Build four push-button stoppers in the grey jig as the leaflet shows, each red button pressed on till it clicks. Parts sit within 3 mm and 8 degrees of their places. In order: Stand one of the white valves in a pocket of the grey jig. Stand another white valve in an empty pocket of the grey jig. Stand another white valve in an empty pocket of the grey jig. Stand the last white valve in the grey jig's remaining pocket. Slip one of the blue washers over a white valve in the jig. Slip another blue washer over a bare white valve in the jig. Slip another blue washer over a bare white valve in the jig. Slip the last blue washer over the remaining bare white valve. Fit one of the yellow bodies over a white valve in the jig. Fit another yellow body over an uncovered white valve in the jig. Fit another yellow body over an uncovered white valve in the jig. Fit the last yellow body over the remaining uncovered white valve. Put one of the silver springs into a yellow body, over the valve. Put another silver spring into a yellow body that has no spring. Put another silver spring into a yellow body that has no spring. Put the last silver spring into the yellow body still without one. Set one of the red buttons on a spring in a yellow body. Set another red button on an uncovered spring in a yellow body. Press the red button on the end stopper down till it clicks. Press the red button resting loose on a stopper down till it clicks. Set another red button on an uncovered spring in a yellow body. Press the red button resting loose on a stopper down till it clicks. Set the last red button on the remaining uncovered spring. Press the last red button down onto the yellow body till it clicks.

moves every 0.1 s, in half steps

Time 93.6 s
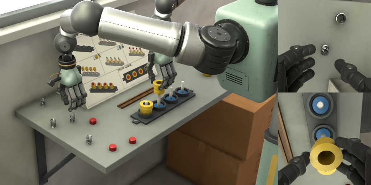C529 R527707638504600497574495433044t500470645i523525646m500533647r477525646e574608688 L446717612504600496425505566031t500525645i523477646m500477647r477477647e472614554

hold
hold
R504498500
hold
R502502501
R501508503502500501500
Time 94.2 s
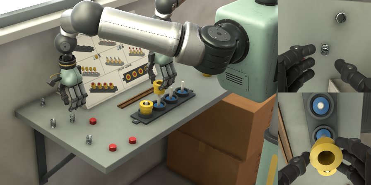C529 R527708639503600497574495433044t500470645i523525646m500533647r477525646e574609689 L446717612504600496425505566031t500525645i523477646m500477647r477477647e472614554

R503514502503500499500
R504516500
R503524499
R502536501
R502544501
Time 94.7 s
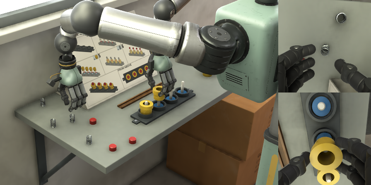C529 R527716639504600498574495433044t500470645i523525646m500533647r477525646e573613688 L446717612504600496425505566031t500525645i523477646m500477647r477477647e472614554

R503544502
R503534499t500505499i500499500m500493499r500499500
R503518499t500500499i500499500m500499500r500499500
R503506499t500499500i500501500m500501500r500501500
hold
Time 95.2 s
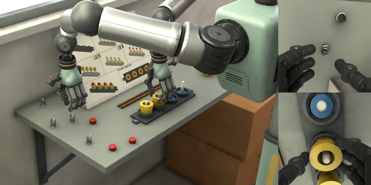C529 R527722639504600498574496433048t500469645i523525646m500534647r477525646e571618688 L446717612504600496425505566031t500525645i523477646m500477647r477477647e472614554

Rt500499500i500502500m500501500r500502500
Ri500502500m500501500r500502500
Rt500495500i500506500m500505500r500506500
Rt500492500i500510500m500508499r500511500
R505490503t500491500i500511500r500511500
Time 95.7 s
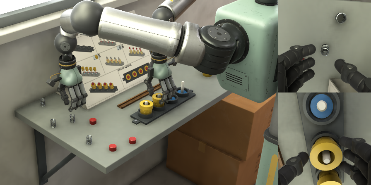C529 R527722639504600498574496433058t500464645i523533646m500540647r477533647e571618688 L446717612504600496425505566031t500525645i523477646m500477647r477477647e472614554

R509476508t500494500m500504499r500508500
R523470527m500500499
R543476554i500502500m500498500e548476541
R558482575e568478555 L503496502
R566488582499500502500e579484559
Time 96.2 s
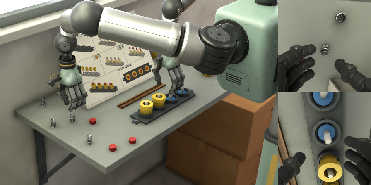C529 R537716652503600498574496433063t500460645i523539646m500540646r477539646e582612697 L446717612504600496425505566031t500525645i523477646m500477647r477477647e472614554

R566492582
R565494584502500501500
R563494583
R565494584
R566496582e589496530
